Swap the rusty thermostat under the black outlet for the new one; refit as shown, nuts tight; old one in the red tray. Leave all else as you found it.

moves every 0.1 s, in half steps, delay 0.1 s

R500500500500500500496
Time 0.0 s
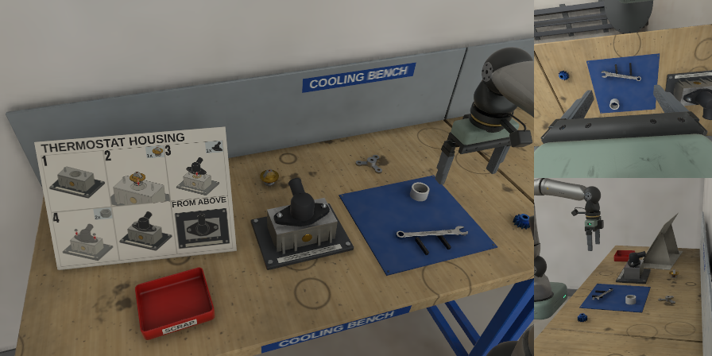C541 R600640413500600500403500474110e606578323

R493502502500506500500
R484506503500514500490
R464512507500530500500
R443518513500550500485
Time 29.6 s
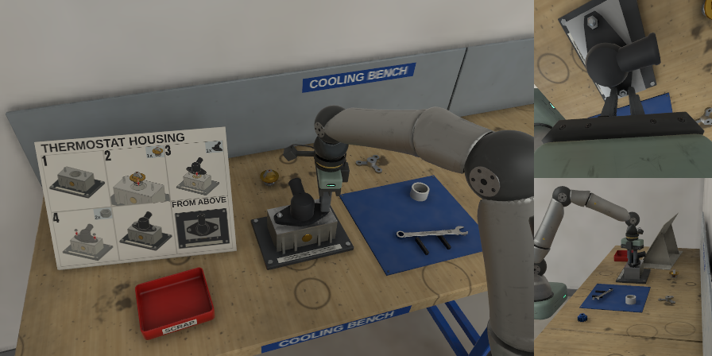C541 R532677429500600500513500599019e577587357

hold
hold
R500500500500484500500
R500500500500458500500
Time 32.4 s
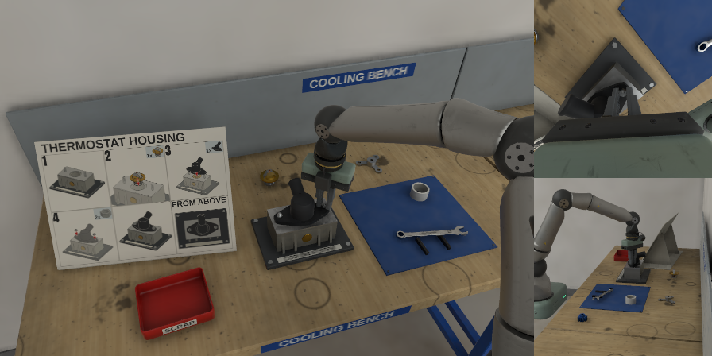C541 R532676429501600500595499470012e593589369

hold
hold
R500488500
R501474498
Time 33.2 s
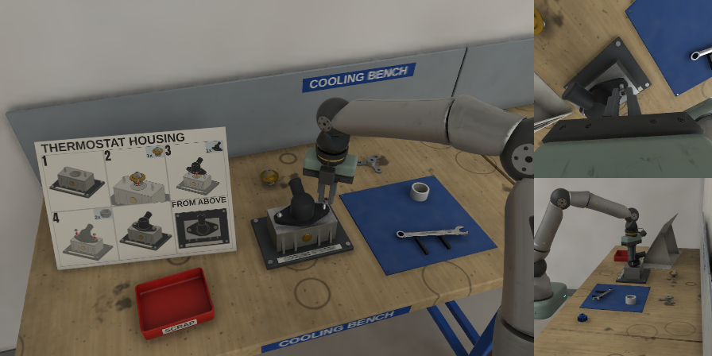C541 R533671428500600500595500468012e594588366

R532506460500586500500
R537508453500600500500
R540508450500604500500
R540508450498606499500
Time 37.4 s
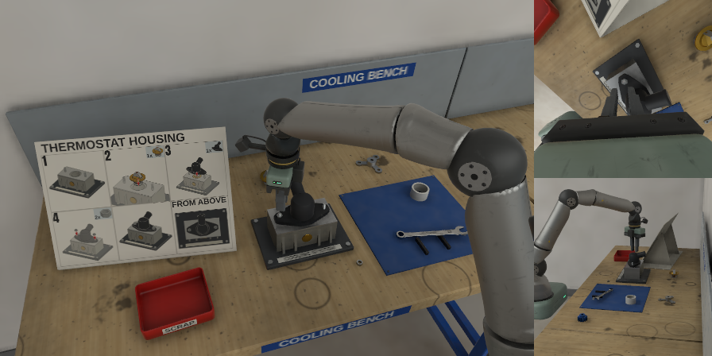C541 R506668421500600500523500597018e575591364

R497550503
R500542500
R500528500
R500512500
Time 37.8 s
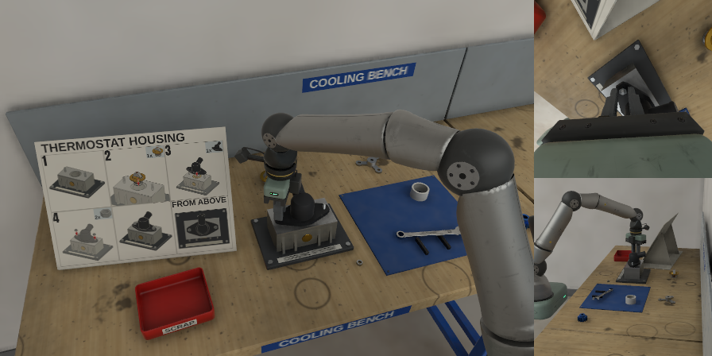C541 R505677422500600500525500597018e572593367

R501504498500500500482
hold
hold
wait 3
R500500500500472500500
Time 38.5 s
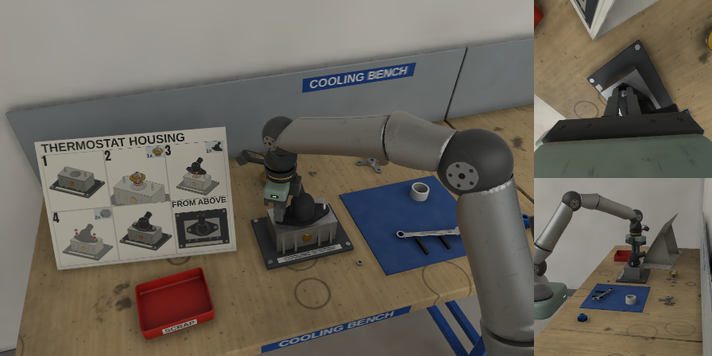C541 R505678422500600500525500597012e572593367

R500500500500442500500
R500500500500418500500
R500500500500400500500
R500500500500394500500e518504521
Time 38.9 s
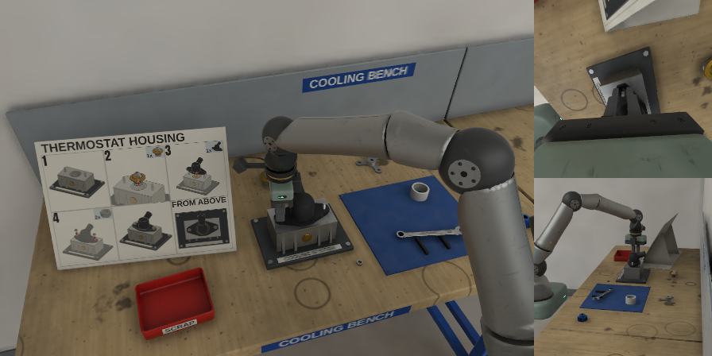C541 R505678422500600500486500599012e573593368

R500500500500392500500
R500500500500392500500
R501500498500392500500
R501500498500392500500
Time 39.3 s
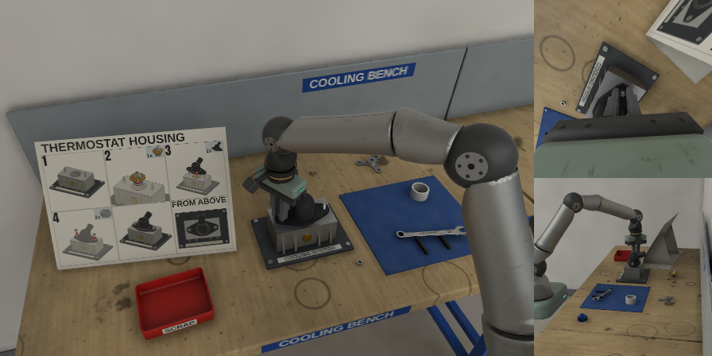C541 R505678422500600500412500548012e578595373

R501500498500392500500e519512525
R501500498498392499500
R501500498498392499500
R501500498500392500500
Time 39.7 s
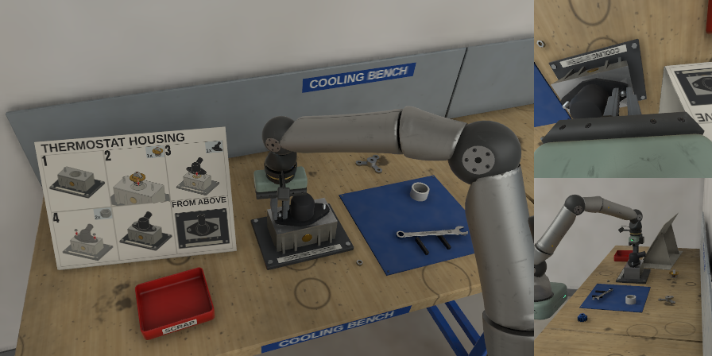C541 R505678422500600500405500467012e582597378

R501500498500392500500
R503500499500392500500e517516531
R503500499501392498500
R503500499501392498500
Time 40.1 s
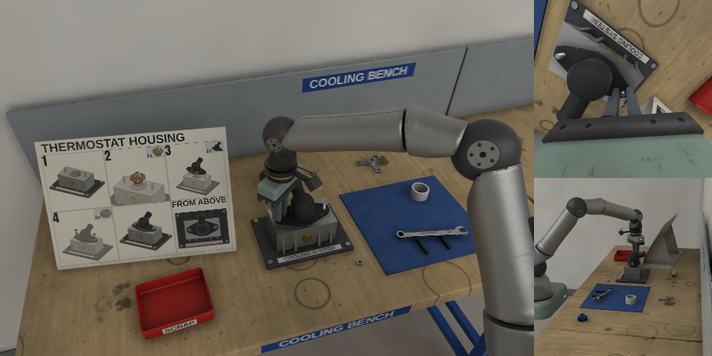C541 R505678422499600500460500408012e585600384

R503500499499392497500
R503500499498390499500e516526535
R503500499500390500500
R503500499500392500500
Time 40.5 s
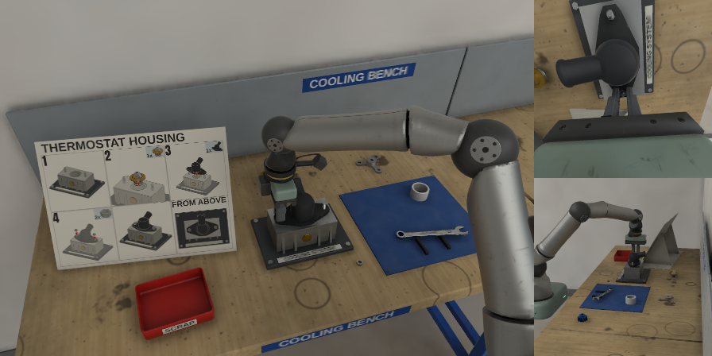C541 R505678422500600500542500409012e589605390

R503500499501392498500e515530532
R502500501501392498500
R502500501498392499500
R502500501498392499500
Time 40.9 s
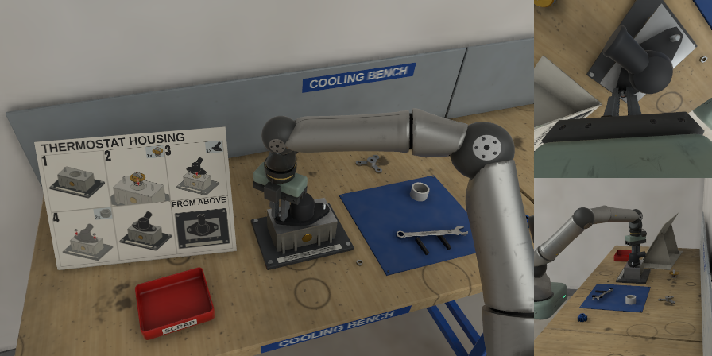C541 R505678422500600500595500469012e592611397

R502500501500394500500e509534530
R500500500500410500500
R500500500500432500500
R500500500500462500500
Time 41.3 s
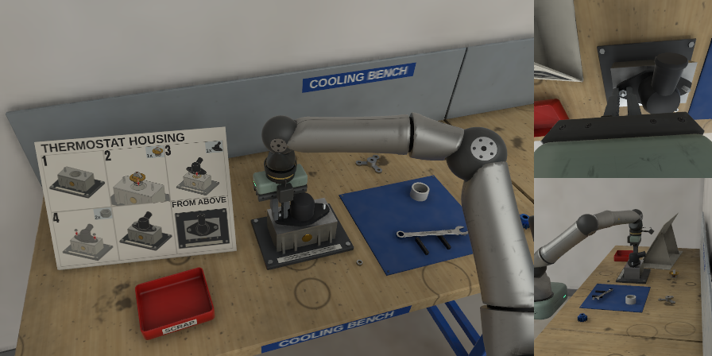C541 R505677422500600500591500541012e593617402

hold
hold
R502500501500500500510
R500500500500500500507
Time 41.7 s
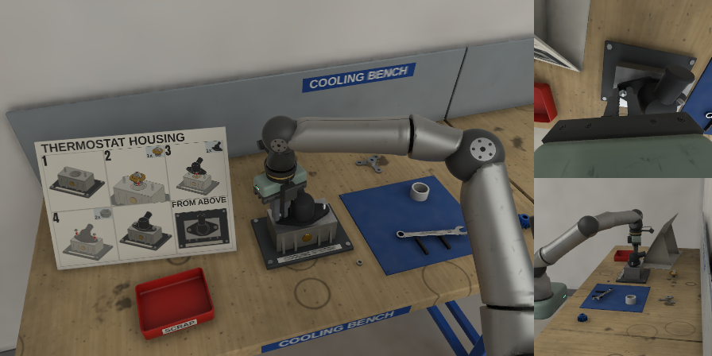C541 R505677422500600500586500550013e593618402

R500500500
hold
R500500500500506500500
R500500500500528500500
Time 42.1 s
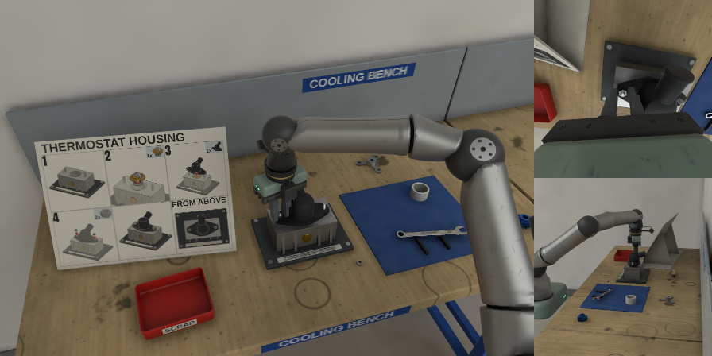C541 R505677422500600500587500550019e593617402

R500500500500556500500e497486489
R501500498500584500500
R500500500500602500500
R498498499500610500500e490468472
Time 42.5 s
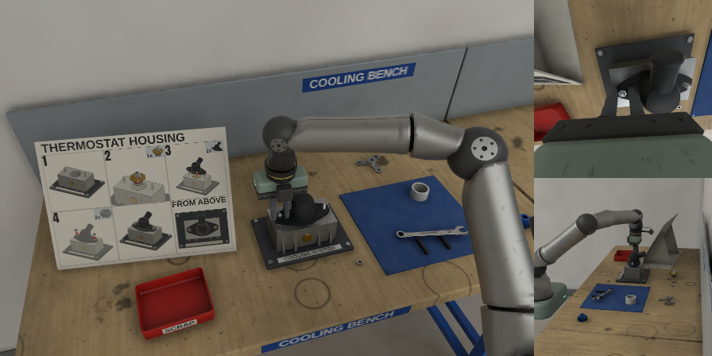C541 R505678422500600500600500502019e592612398

R500500500500612500500
R502500501500612500500
R500498500500612500500e487474470
R498500499500612500500
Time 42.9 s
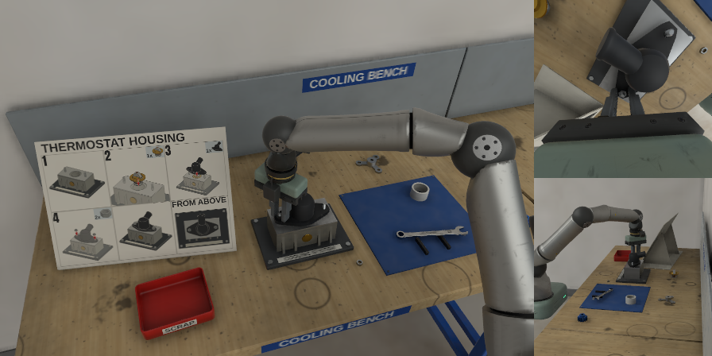C541 R505677422500600500567500426019e589606391

R500500500500612500500
R501498498500612500500e484478472
R500500500500612500500
R499500502500612500500
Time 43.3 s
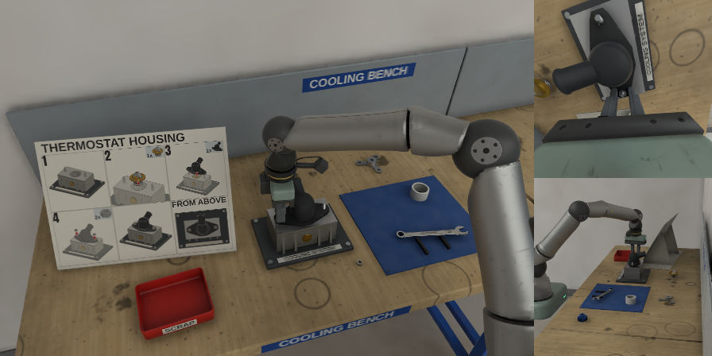C541 R505677422500600500498500400019e587602386

R500498500500610500500
R500500500500610500500e485486476
R500500500500612500500
R500500500500612500500
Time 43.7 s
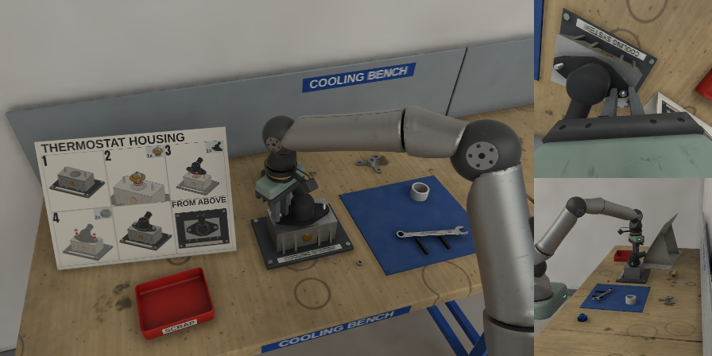C541 R505677422500600500423500436019e583598380

R500500500500612500500
R500500500500612500500
R500500500500610500500e489492484
R500500500500612500500
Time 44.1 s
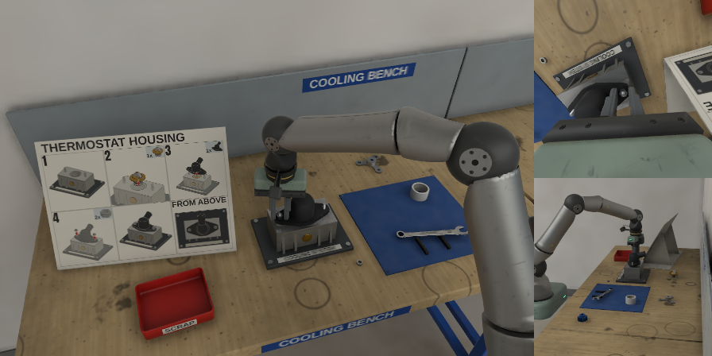C541 R505677422500600500404500527019e578595373

R502500501500612500500
R498498499500612500500
R500500500500608500500
R500502500502592501500
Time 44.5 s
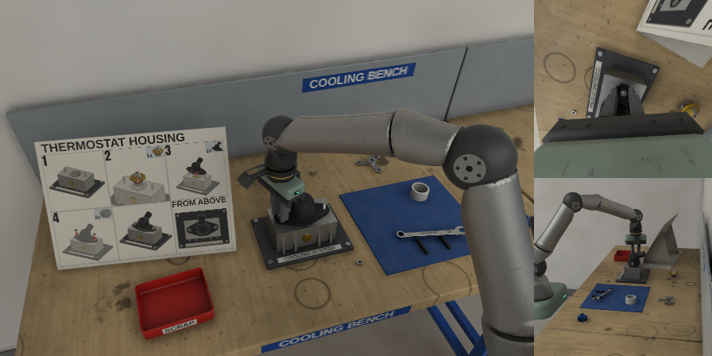C541 R505677422500600500457500590019e574594369

R500500500502570501481
R500498500500538500500
R500500500500512500500
hold
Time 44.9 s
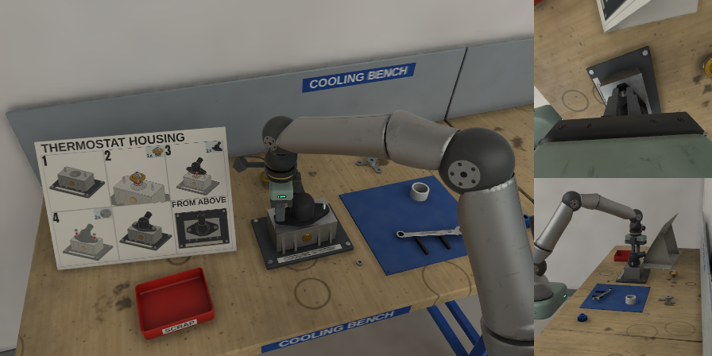C541 R505678422500600500499500600012e573593367

R500500500500496500500
R500500500500472500500e510502509
R500500500500442500500
R500500500500414500500
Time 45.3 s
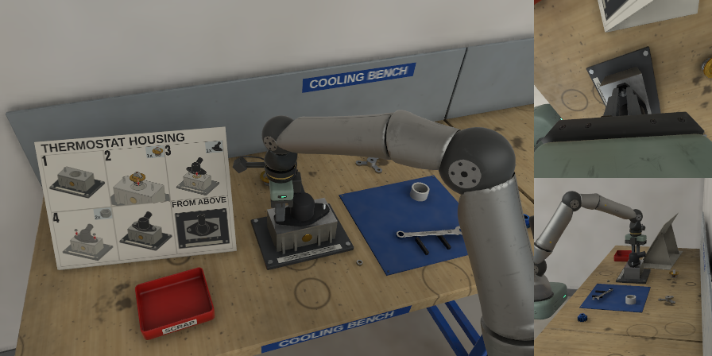C541 R505677422500600500485500599012e574593369

R500500500500398500500
R500500500500390500500
R501500498500388500500
R501500498500388500500e520508523
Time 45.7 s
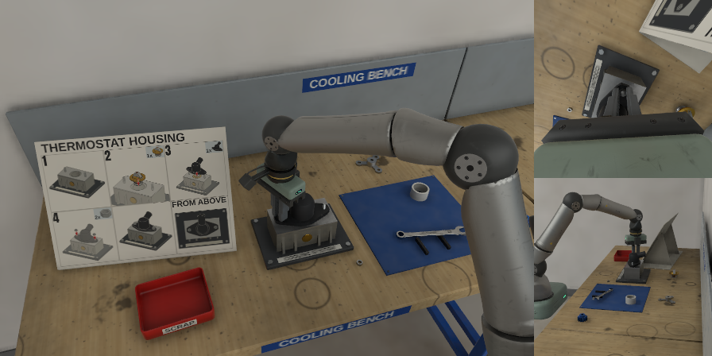C541 R505677422500600500419500559012e577594372

R501500498500388500500
R501500498498388499500
R501500498498388499500
R501500498500388500500e518514527
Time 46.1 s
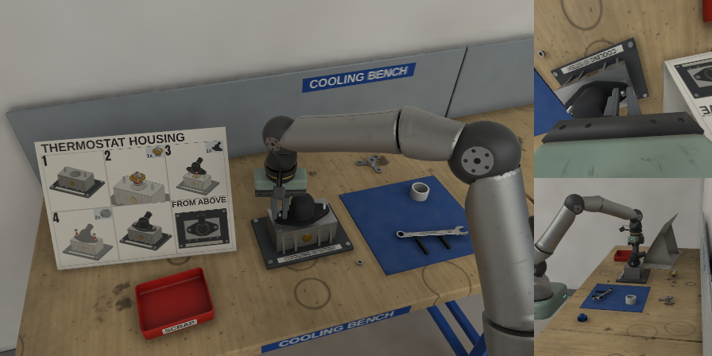C541 R505677422500600500403500477012e581596377

R501500498500388500500
R503500499500388500500
R503500499500388500500
R503500499501390498500e517520531
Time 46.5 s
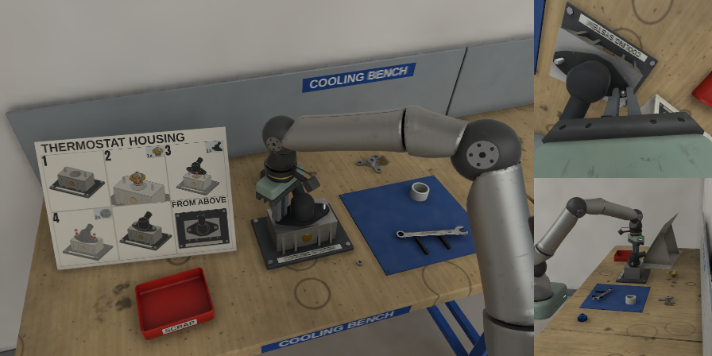C541 R505677422500600500445500417012e584599382

R503500499501390498500
R503500499500388500500
R503500499500388500500
R503500499501388498500e516528535
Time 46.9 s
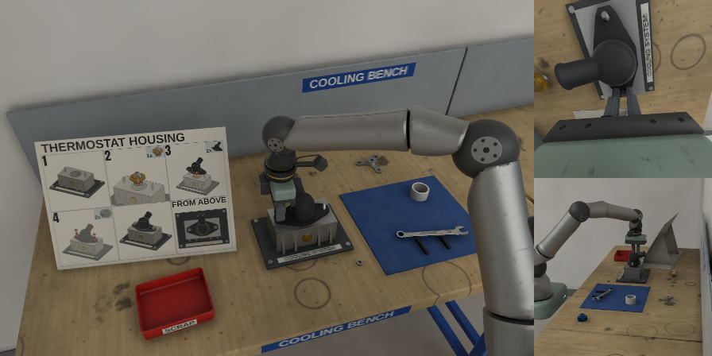C541 R505677422500600500526500404012e588603388

R503500499501388498500
R502500501498388499500
R502500501498388499500
R502500501500390500500e511534531
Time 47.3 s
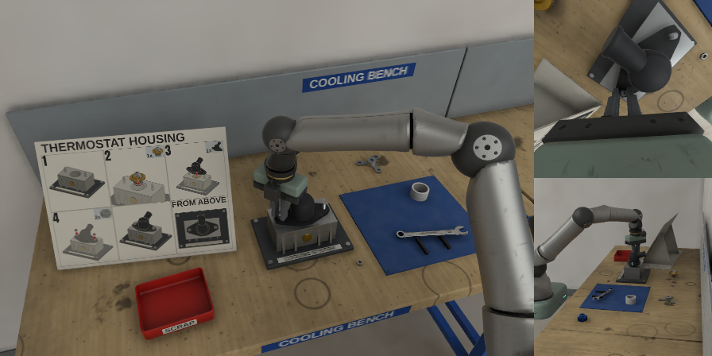C541 R505677422500600500594500467012e592611396

R502500501500392500500
R502500501500406500500
R500500500500428500500
R500500500500462500500e503514511
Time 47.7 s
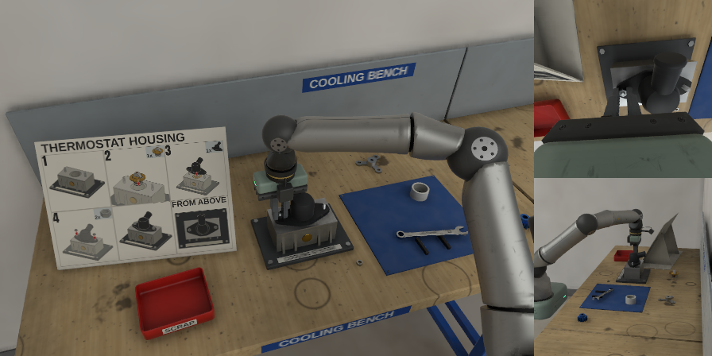C541 R505677422500600500594500535012e593616401

R500500500500488500500
hold
hold
R500500500500500500510
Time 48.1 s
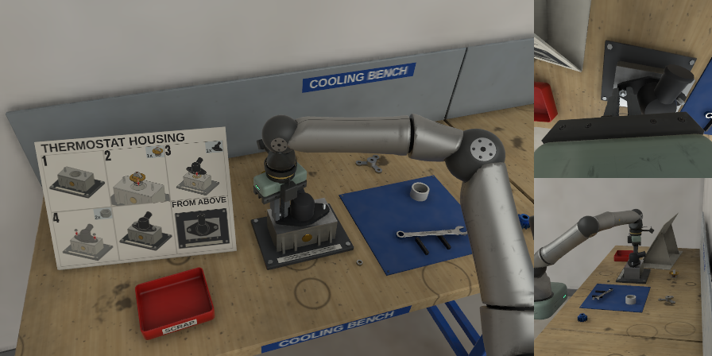C541 R505677422500600500586500551012e593618402

R500500500500500500507
hold
hold
R500500500500506500500
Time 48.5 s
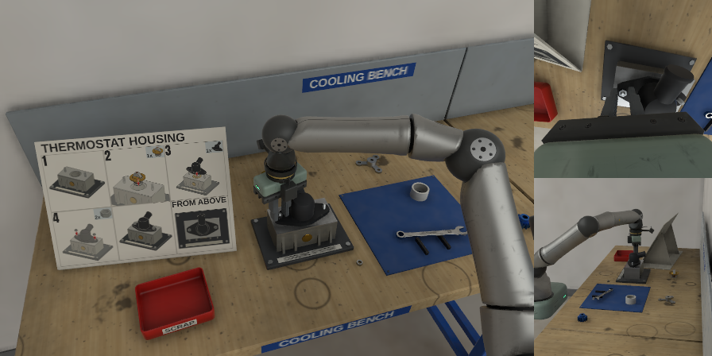C541 R505677422500600500586500551019e593618402

R500500500500530500500
R500500500500556500500
R500500500500584500500e496476482
R501500498500604500500
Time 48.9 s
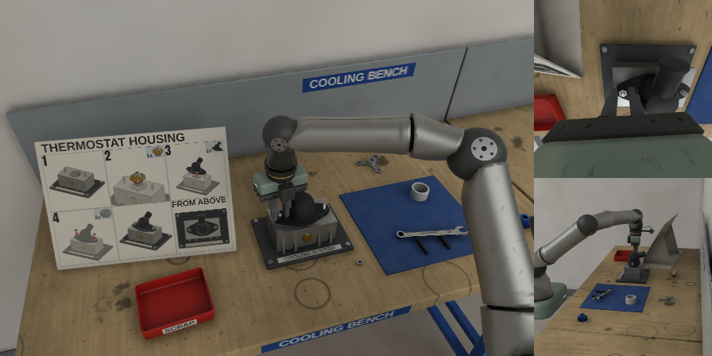C541 R505677422500600500598500522019e593614399

R500500500500610500500
R500498500500610500500e489472471
R500498500500612500500
R500500500500612500500
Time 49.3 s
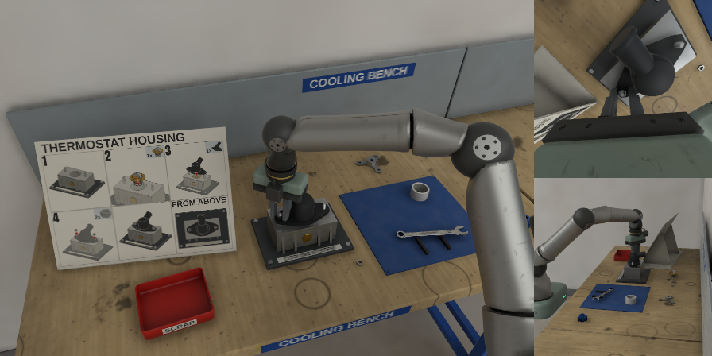C541 R505677422500600500581500442019e590607393

R498500499500612500500e484474472
R500500500500612500500
R500500500500612500500
R500498500500612500500
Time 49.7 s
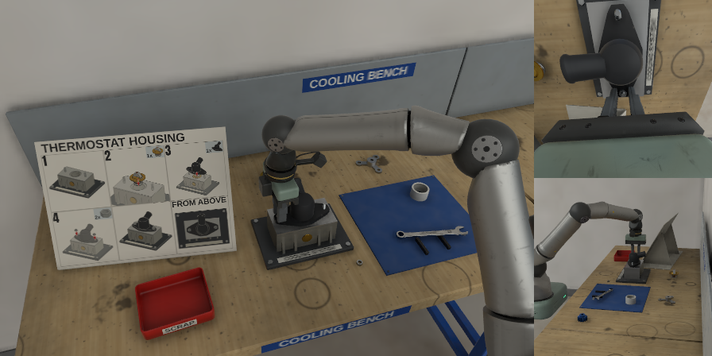C541 R505677422500600500519500402019e587603388

R500500500500610500500e485484476
R500500500500610500500
R500500500500612500500
R500498500500612500500
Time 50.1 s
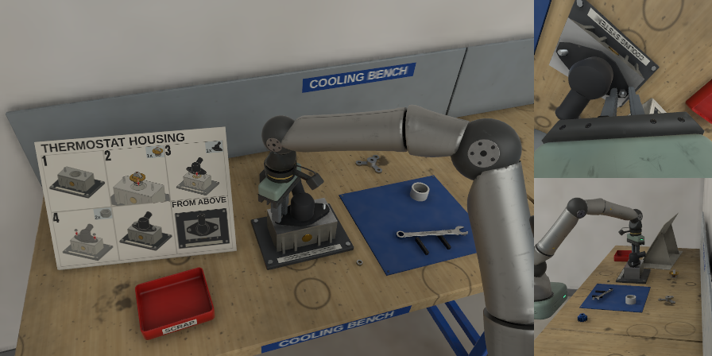C541 R505677422500600500439500421019e584599381

R502500501499612502500
R500500500499612502500e488492479
R500500500500612500500
R499500502500612500500
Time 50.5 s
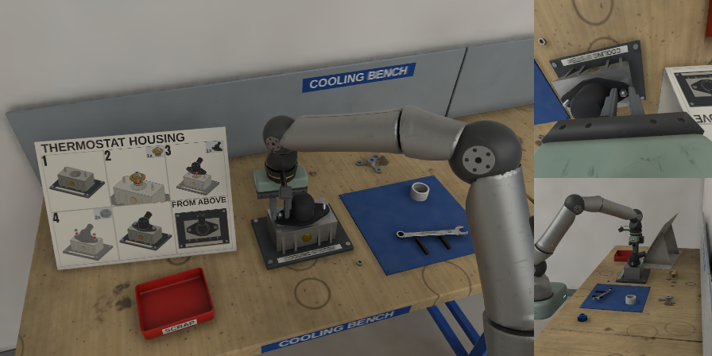C541 R505677422500600500400500506019e579595374

R500500500500610500500
R500500500500610500500
R500500500500612500500e488494485
R501500498500610500500
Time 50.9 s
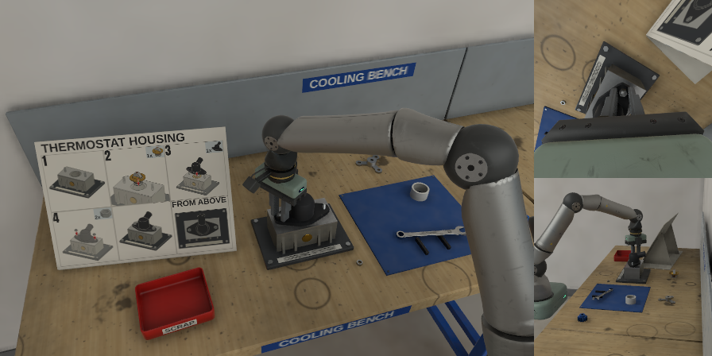C541 R505677422500600500431500572019e576594371

R500500500500592500500
R498500499500570500481
R502500501500540500500
hold
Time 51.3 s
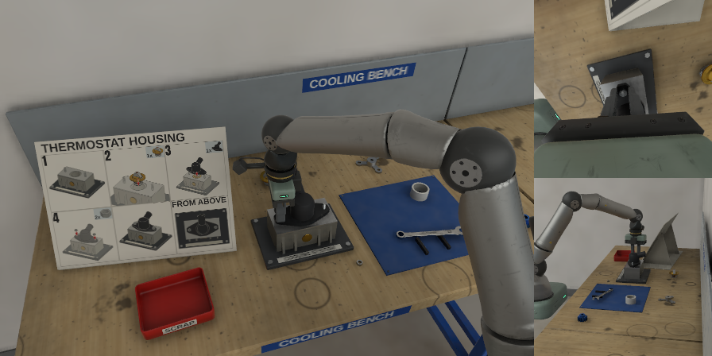C541 R505677422500600500497500600012e573593368

R500500500500502500500
R500500500500494500500
R500500500500470500500
R500500500500442500500
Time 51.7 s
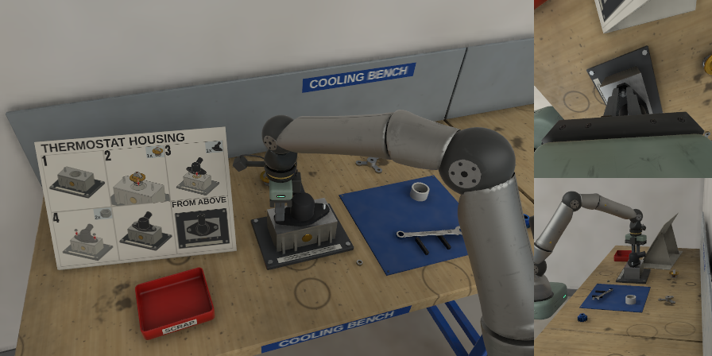C541 R505677422500600500495500600012e573593368

R500500500500416500500
R500500500500398500500e517504518
R500500500500390500500
R500500500500388500500
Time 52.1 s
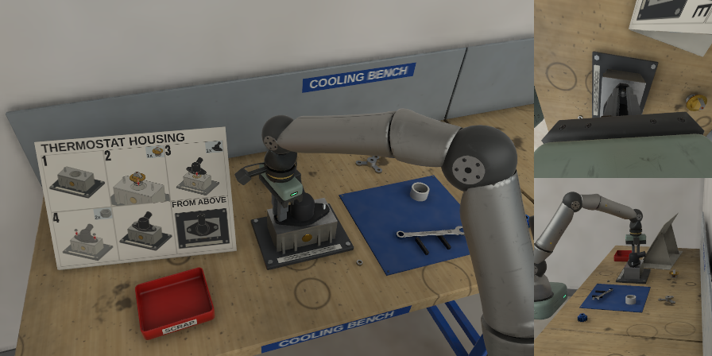C541 R505677422500600500434500575012e576594372

R500500500500388500500
R500500500500388500500e520510523
R500500500500388500500
R500500500500390500500
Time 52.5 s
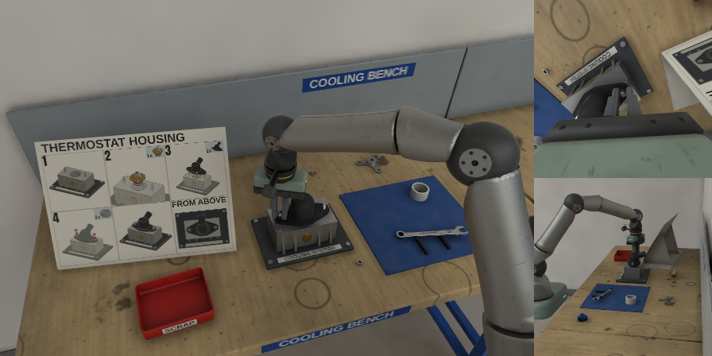C541 R505677422500600500400500498012e580596376

R500500500500388500500
R500500500500388500500e518514527
R500500500500388500500
R500500500500388500500
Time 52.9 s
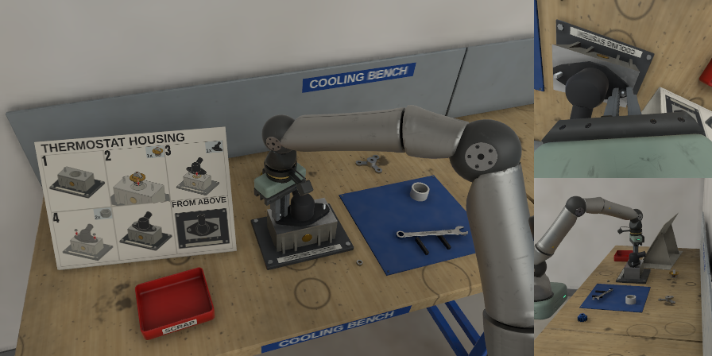C541 R505677422500600500428500431012e583598380

R501500498500388500500e518518529
R501500498500390500500
R501500498500388500500
R501500498500388500500e517526533
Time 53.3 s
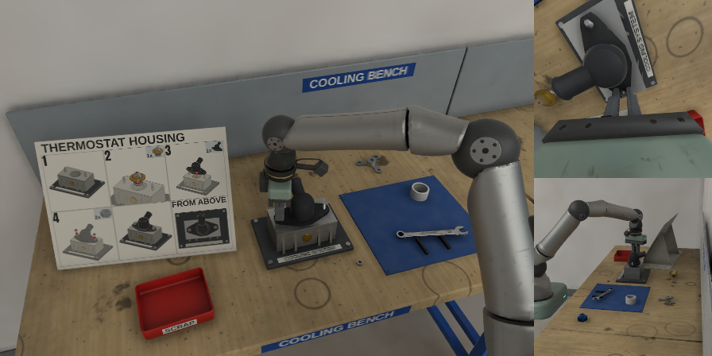C541 R505677422500600500516500401012e588603388

R501500498500388500500
R501500498500388500500
R501500498500390500500e515530532
R501500498500388500500
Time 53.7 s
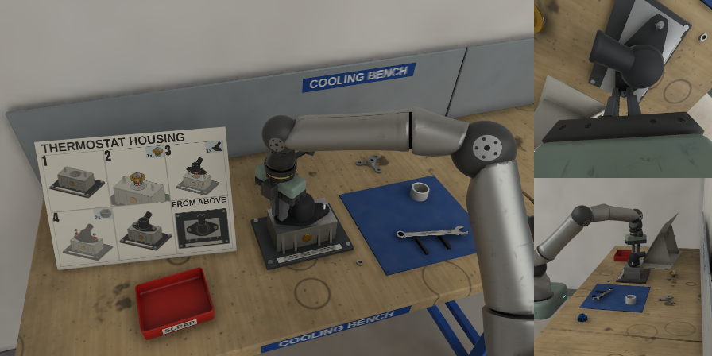C541 R505677422500600500585500447012e591609395

R501500498500388500500
R501500498500392500500
R501500498500408500500e506532527
R501500498498430499500
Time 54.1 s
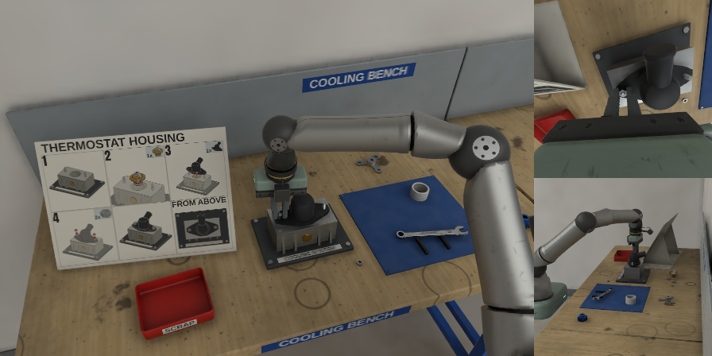C541 R505677422500600501596500527012e593616401

R501500498498460499500
hold
R503500499500498500500
hold
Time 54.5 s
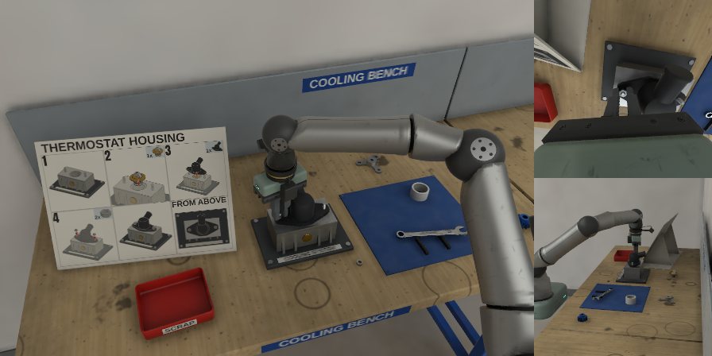C541 R505677422500600500586500550012e594618402

R501500498500502500510
R501500498498502499507
hold
hold
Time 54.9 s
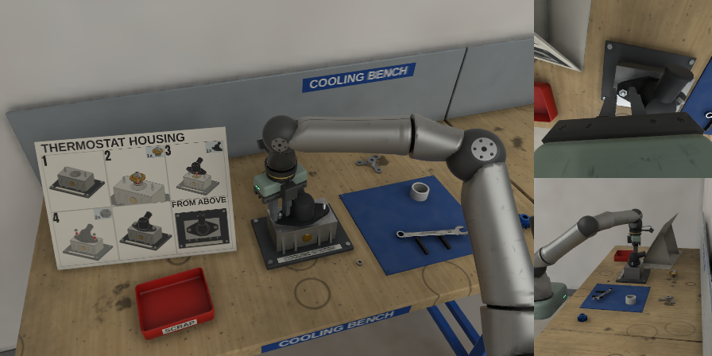C541 R505677422500600500586500550020e594617402

R500500500500504500500
R500500500500528500500
R500500500500558500500
R500500500500584500500
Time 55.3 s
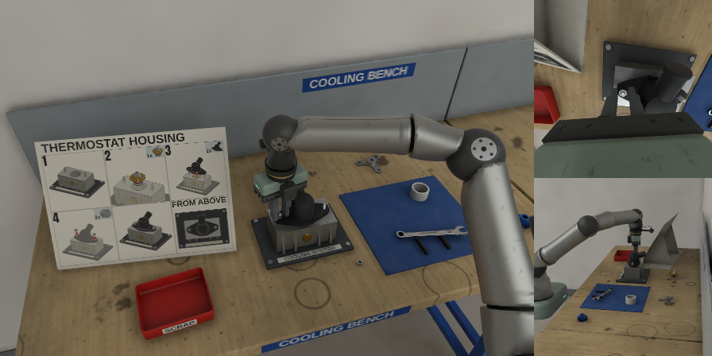C541 R505677422500600500591500542019e593617401

R500500500501602498500e491472476
R500500500500610500500
R500500500500612500500
R500498500500612500500e487472470
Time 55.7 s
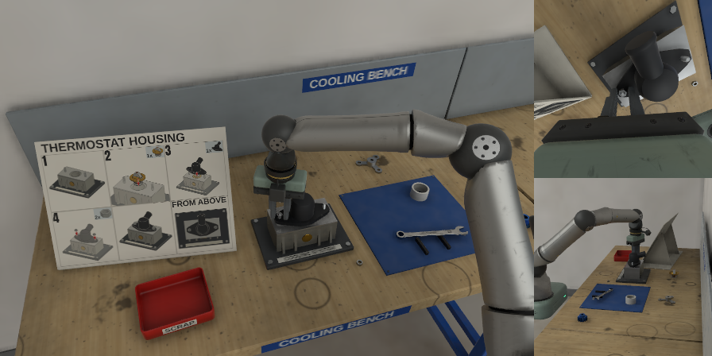C541 R505677422500600500592500460019e591608394

R500498500500612500500
R502500501500612500500
R500500500500612500500
R498500499500612500500e483480473
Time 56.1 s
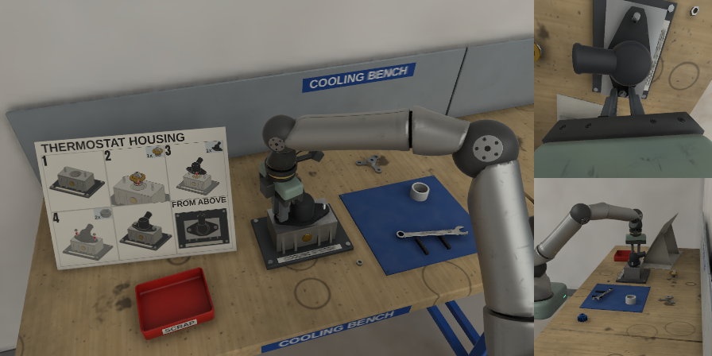C541 R505677422500600500530500405019e587602387

R500500500500612500500
R500500500500612500500
R500500500500612500500
R500498500500612500500e485486476
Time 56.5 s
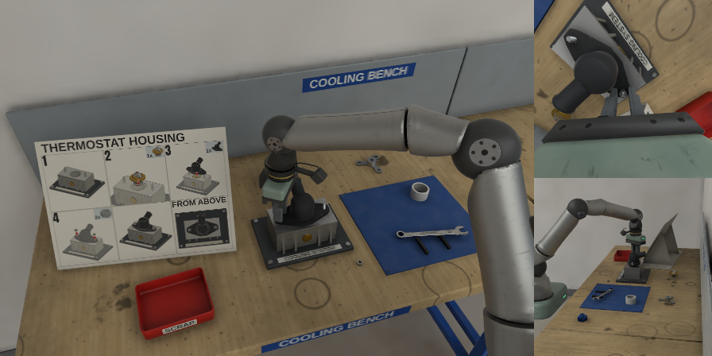C541 R505677422500600500456500410019e584599382

R500498500500610500500
R500500500500612500500
R500500500500612500500
R500500500499610502500
